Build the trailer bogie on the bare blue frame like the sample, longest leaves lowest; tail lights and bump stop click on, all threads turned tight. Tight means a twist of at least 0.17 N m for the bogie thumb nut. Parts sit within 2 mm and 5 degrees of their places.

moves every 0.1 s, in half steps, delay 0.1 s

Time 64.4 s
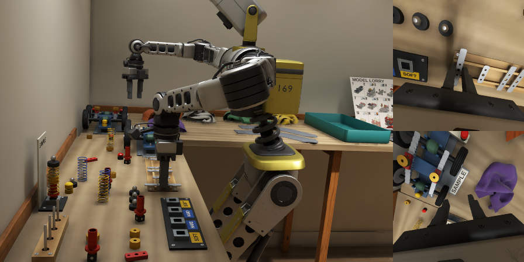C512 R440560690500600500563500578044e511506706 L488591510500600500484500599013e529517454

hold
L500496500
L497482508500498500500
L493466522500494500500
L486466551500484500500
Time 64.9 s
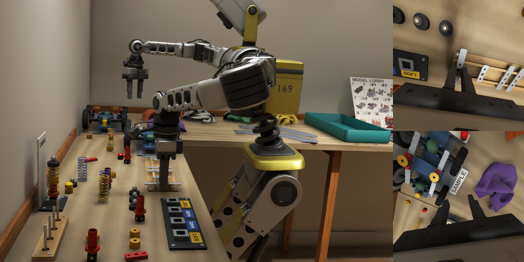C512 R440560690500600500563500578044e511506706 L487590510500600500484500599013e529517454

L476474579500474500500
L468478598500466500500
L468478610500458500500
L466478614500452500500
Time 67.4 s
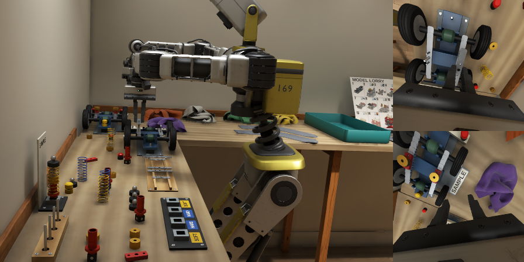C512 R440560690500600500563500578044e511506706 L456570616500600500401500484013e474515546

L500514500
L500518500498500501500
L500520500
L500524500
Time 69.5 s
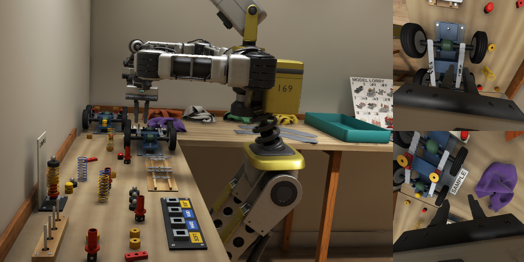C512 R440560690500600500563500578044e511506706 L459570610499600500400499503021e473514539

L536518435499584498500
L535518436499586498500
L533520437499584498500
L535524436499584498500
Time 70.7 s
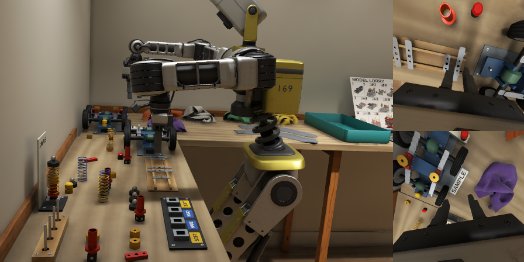C512 R440560690500600500563500577044e511506706 L477587577500600499485501599021e475521506

hold
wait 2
L500508500503500500500
L500518500503498500500
L502520499
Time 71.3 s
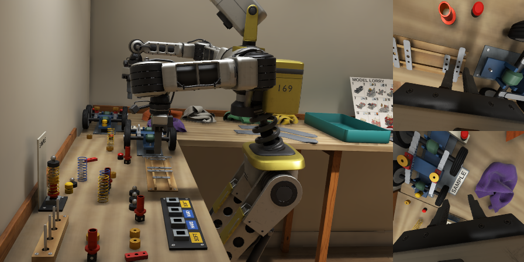C512 R440560690500600500563500577044e511506706 L477588577500600500485500599021e475522505

L502518499
L500512500
hold
L500500500
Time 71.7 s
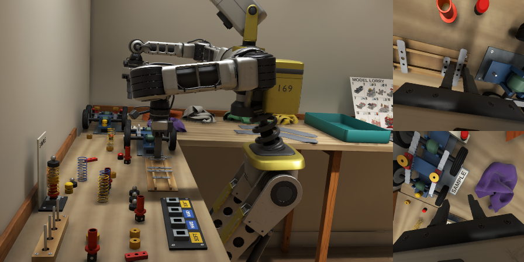C512 R440560690500600500563500578044e511506706 L477591577500600501484499599021e475524505

hold
L500500500500500500479
hold
hold
hold
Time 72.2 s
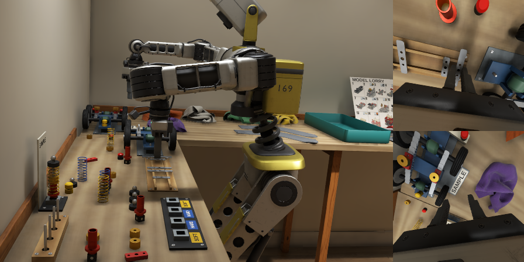C512 R440560690500600500563500578044e511506706 L477591577500600501484499599013e476524505

L500496500
L501478502
L500456506500496500500
L499436520500484500500
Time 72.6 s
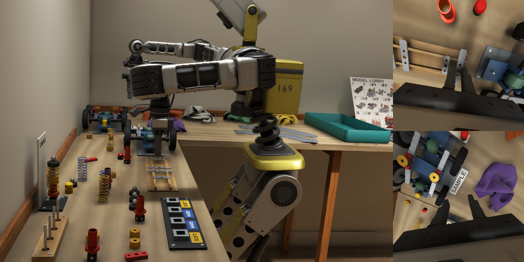C512 R440560690500600500563500578044e511506706 L477587577500600501483499599013e475521505

L497422537500470500500
L498420549500456500500
L499428554500446500500
L497454555500440500500
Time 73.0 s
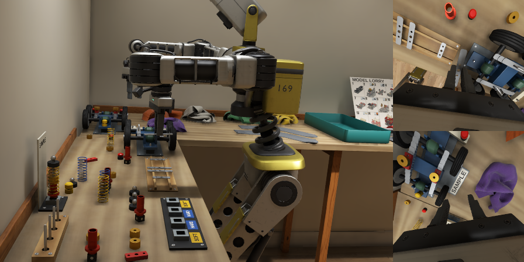C512 R440560690500600500563500577044e511506706 L477572585500600501459499591013e473515511

L497482555500436500500
L499494554502434499500
L497496552502434499500
L497496552500434500500
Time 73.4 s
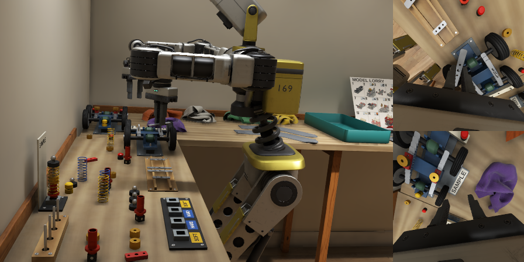C512 R440560690500600500563500577044e511506706 L476567597500600501421500561013e472512523

L499496554500434500500
L499494557500434500500
L497496558501436502500
L497500561501440502500
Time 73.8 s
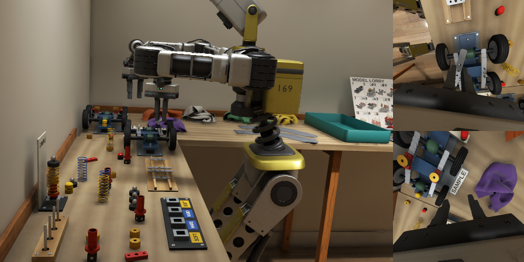C512 R440560690500600500563500577044e511506706 L476566609501600500401501516013e472512535

L497506558500448500500
L499516538500468500500
L499524514501488502500
L500518503
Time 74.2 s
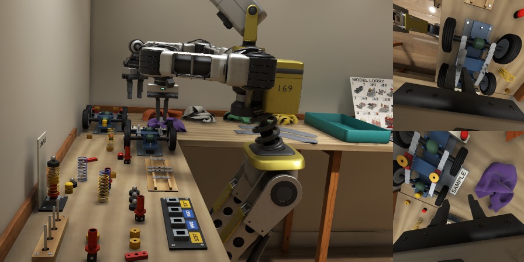C512 R440560690500600500563500578044e511506706 L476569619500600500401500485013e475513547

L500508500
L500502500500500500500
hold
hold
L502506499499500498500
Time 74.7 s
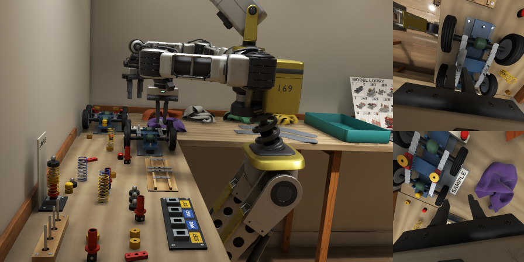C512 R440560690500600500563500578044e511506706 L476570619500600501401500484013e475513547

L502514499
L500520500
L500522500
L500522500
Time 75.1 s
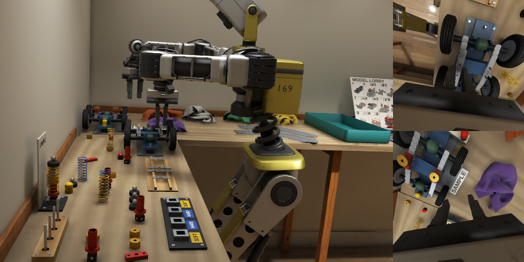C512 R440560690500600500563500577044e511506706 L476574619500600500401500484013e475515547

L500522500
L500520500
L500514500
L500508500
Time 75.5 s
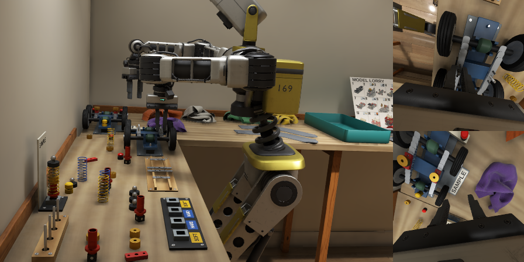C512 R440560690500600500563500577044e511506706 L476578619500600500401500484013e475518547

hold
hold
L500502500500500500510
L500502500500500500508
hold
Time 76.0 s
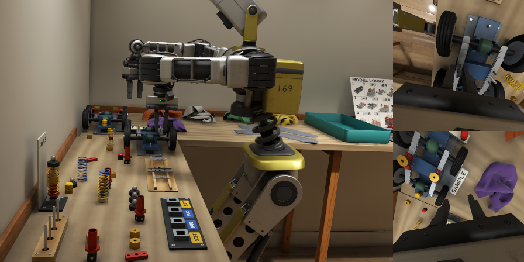C512 R440560690500600500563500577044e511506706 L476579619500600500401500484021e475518547

hold
L500486500
L500466500
L501452483500506500500
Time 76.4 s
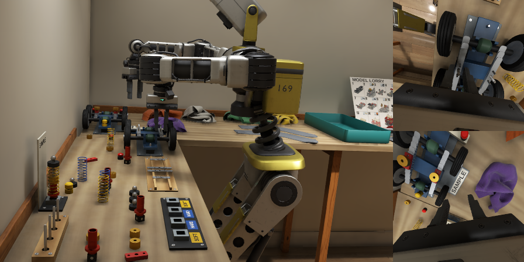C512 R440560690500600500563500577044e511506706 L476577619500600500401500484021e475517547

L503454455500518500500
L506468424500534500500
L509488397499550498500
L512506385499564498500
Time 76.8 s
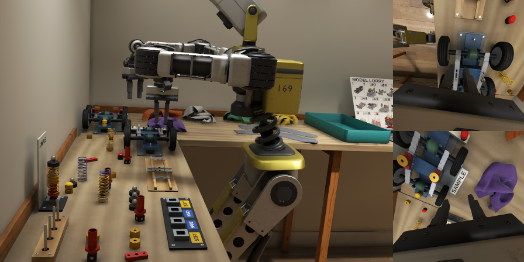C512 R440560690500600500563500578044e511506706 L477568607500600500400500503021e473512538

L512518382499572498500
L512526382499576498500
L513528380499578498500
L513528380500578500500
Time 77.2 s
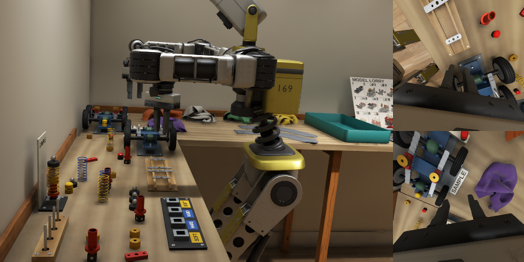C512 R440560690500600500563500578044e511506706 L479572581500600500416500554021e473514513

L512526382500578500500
L512526385499574498500
L512526385499568498500e569496393
L511526396499556498500
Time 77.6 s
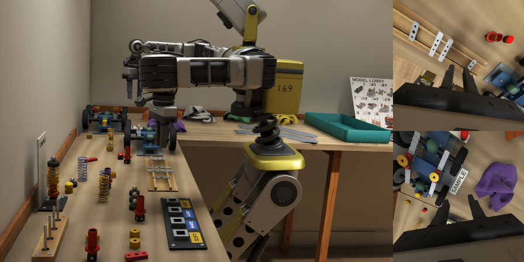C512 R440560690500600500563500578044e511506706 L482578556500600500458500591021e483516487

L509526413500542500500
L506530439500526500500
L502530472497512500500
L501524492497504500500
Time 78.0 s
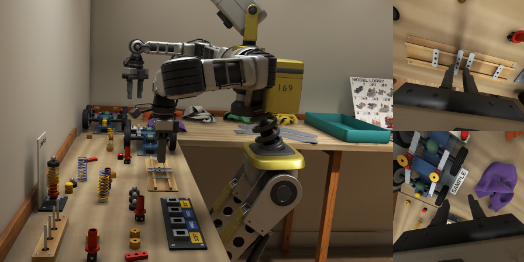C512 R440560690500600500563500577044e511505706 L483584539500600501484500599021e497516470

L500514500
hold
hold
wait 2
L498508501
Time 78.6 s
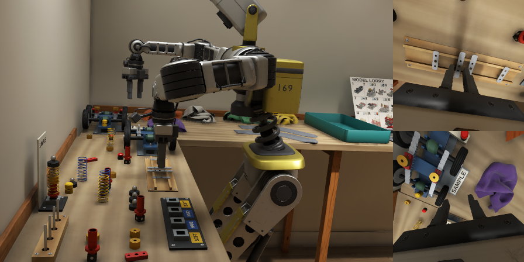C512 R440560690500600500563500577044e511505706 L483587539500600500485501599021e498518470

L497518503501500502500
L497522503
L500520500
L500512500
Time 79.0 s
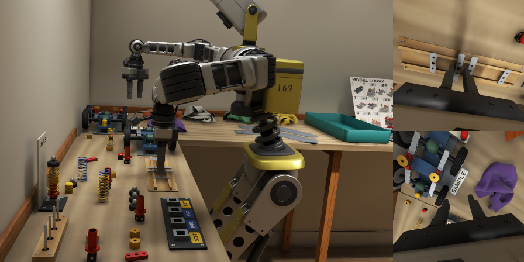C512 R440560690500600500563500577044e511505706 L483590539500600500485500599021e497520471

hold
L500502500
hold
L500500500500500500479
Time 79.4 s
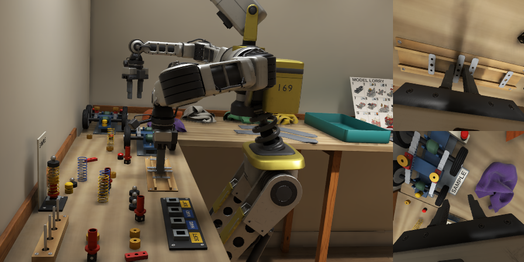C512 R440560690500600500563500578044e511505706 L483592539500600500485500599021e497520471

hold
hold
hold
L500496500
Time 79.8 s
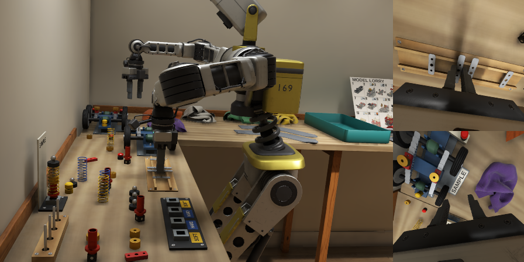C512 R440560690500600500563500577044e511505706 L483591539500600500485500599013e497520471

L498480507500496500500
L494462518500492500500
L482462547500478500500
L471468577500464500500
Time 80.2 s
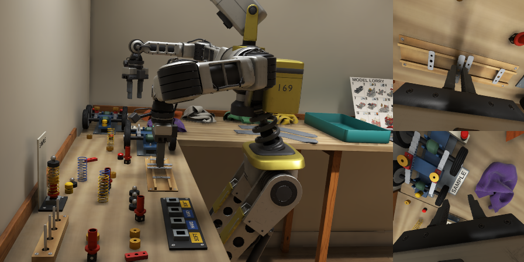C512 R440560690500600500563500578044e511505706 L482586542500600500480500598013e496519472

L464472599500450500500e427492587
L462470606500438500500
L464470605500432500500
L464472602501432502500
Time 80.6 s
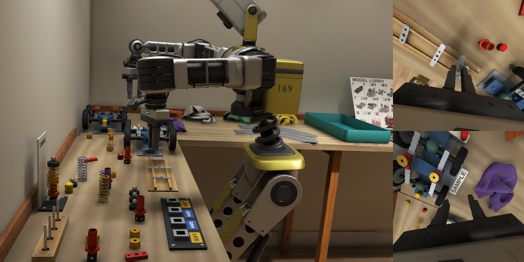C512 R440560690500600500563500577044e511505706 L473579567500600499438501578013e479517495

L464474599501432502500
L464474597501432502500
L464474599501432502500
L464472602501432502500
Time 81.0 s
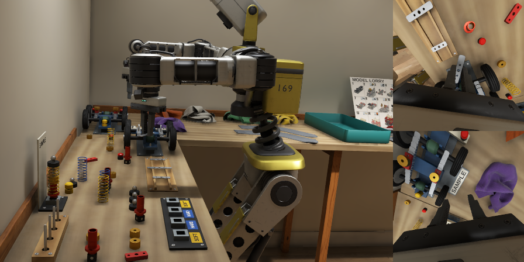C512 R440560690500600500563500577044e511505706 L466574586500600500410500543013e473516511

L462472604501434502500
L462472604501438502500
L466480592501450502500
L472490574501464502500
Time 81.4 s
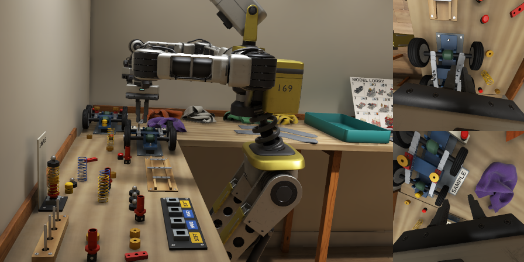C512 R440560690500600500563500577044e511505706 L458568610500600500400500493013e473513540

L481508543501482502500
L492522515501494502500
L496520501
hold
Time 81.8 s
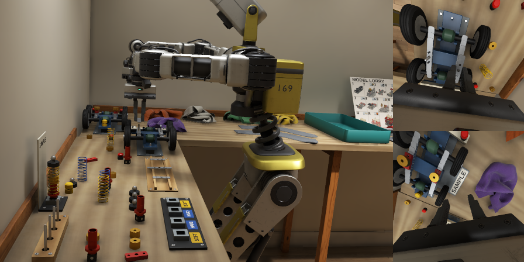C512 R440560690500600500563500578044e511505706 L456570616500600500401500484013e474514546

L500502500
hold
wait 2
L502506499
L503514497499500498500
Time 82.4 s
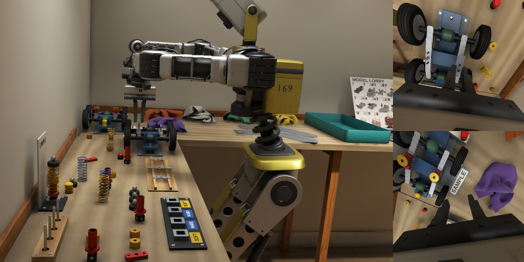C512 R440560690500600500563500578044e511505706 L456571616500600500401500484013e474515546

L502518499
L500522500
L500526500
L500528500
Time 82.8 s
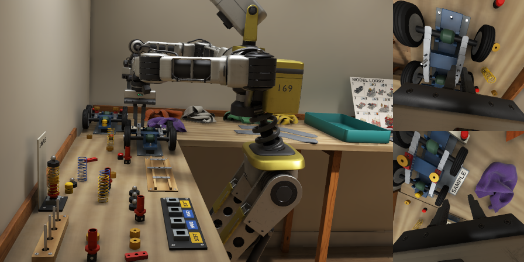C512 R440560690500600500563500577044e511505706 L456576616500600500401500484013e475517547

L500518500
L500506500
hold
hold
L500502500500500500510
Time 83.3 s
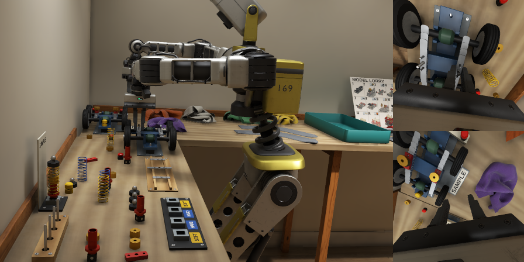C512 R440560690500600500563500577044e511505706 L456578616500600500401500484013e475518547

L500502500500500500508
hold
hold
L500488500
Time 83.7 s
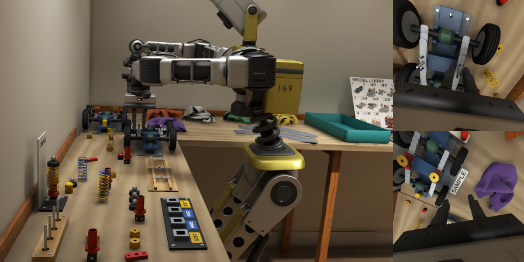C512 R440560690500600500563500577044e511505706 L456578616500600500401500484021e475518547

L500468500
L505456488500506500500
L514460464500518500500
L523476435500532500500
